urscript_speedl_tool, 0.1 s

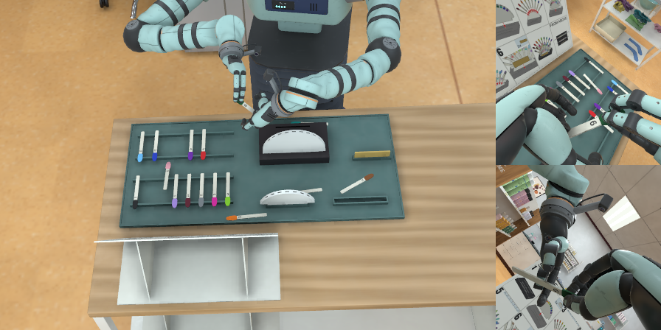R -99 1306 1117, -4 67 -74, 18 -72 -67, 0, tips 14 34 103, 17 46 103, 3 45 102. L -71 1329 1103, -40 51 76, 51 -56 65, 36, tips 13 -6 97, 13 -73 97, 5 -37 61. Base. Camera 1605, -5 82 57, 100 6 0

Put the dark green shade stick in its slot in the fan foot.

speedl(in_tool([0.000, 0.000, 0.000, 0.00, 0.00, 0.00]), a=5) # right
rq_move(255) # right
set_thumb([0.000, 0.000, 0.000]) # right
set_index([0.000, 0.000, 0.000]) # right
set_middle([0.000, 0.000, 0.000]) # right
speedl(in_tool([-0.002, 0.003, -0.004, 0.00, 0.00, 0.00]), a=5) # left
rq_move(123) # left
set_thumb([0.000, 0.000, 0.000]) # left
set_index([0.000, 0.000, 0.000]) # left
set_middle([0.000, 0.000, 0.000]) # left
set_base([0.000, 0.000, 0.00])
